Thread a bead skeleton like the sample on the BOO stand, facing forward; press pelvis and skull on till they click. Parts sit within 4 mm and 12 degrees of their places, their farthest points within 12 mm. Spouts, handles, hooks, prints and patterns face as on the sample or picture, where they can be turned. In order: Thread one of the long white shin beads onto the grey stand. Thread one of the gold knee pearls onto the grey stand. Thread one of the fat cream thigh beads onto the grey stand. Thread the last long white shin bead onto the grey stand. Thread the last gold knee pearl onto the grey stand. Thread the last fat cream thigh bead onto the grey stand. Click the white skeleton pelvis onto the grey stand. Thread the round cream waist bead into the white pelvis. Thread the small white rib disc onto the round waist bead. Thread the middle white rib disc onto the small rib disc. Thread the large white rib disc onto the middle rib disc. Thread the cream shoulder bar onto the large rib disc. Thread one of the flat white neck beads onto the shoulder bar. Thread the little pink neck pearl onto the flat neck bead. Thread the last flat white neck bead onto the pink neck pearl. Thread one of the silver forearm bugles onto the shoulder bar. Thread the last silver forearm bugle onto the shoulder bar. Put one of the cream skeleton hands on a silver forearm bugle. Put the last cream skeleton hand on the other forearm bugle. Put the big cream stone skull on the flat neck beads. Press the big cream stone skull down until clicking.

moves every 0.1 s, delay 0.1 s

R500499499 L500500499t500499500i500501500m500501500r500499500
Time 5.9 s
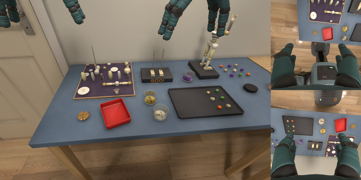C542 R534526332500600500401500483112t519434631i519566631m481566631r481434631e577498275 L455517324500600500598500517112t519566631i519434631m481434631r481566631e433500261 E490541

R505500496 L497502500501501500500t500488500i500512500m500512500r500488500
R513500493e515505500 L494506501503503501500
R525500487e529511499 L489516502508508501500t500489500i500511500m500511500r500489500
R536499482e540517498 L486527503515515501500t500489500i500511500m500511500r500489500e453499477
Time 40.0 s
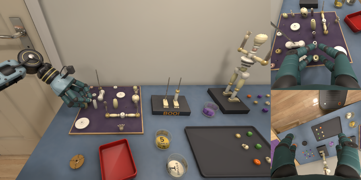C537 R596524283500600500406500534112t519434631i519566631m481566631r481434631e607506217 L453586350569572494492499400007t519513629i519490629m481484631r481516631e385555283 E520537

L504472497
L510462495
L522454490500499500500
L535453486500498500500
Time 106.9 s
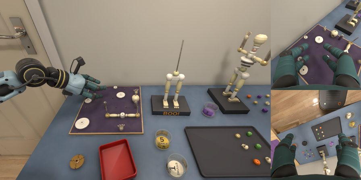C537 R596525283500600500406500534112t519434631i519566631m481566631r481434631e607507217 L465578358560563549563500423037t519526631i519473631m481474631r481527631e382558274 E520537

L466517507
L478513504
L489508502
hold
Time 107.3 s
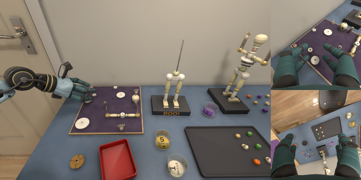C537 R596525283500600500406500534112t519434631i519566631m481566631r481434631e608507217 L451583361560562551565500424037t519526631i519473631m481474631r481527631e381561268 E520537

hold
hold
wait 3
L502499499
hold
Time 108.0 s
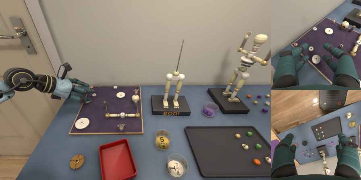C537 R596525283500600500406500534112t519434631i519566631m481566631r481434631e607507217 L451584361560562551565500424037t519526631i519473631m481474631r481527631e381562267 E520537

hold
hold
hold
L500508499
L500515499
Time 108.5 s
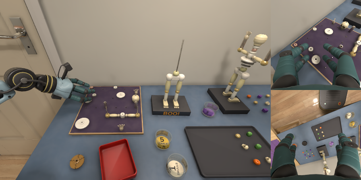C537 R596525283500600500406500534112t519434631i519566631m481566631r481434631e607507217 L451584361560562551565500424037t519526631i519473631m481474631r481527631e381561267 E520537

L500519499
L500516499
L500511499
hold
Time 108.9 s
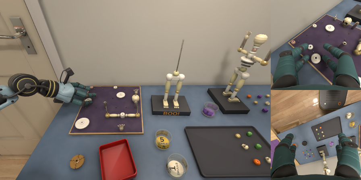C537 R596525283500600500406500534112t519434631i519566631m481566631r481434631e607507217 L451590361560562551565500424037t519526631i519473631m481474631r481527631e381562267 E520537

hold
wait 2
Lt500495500i500505500m500505500r500495500
L500500500
Lt500495500i500505500m500505500
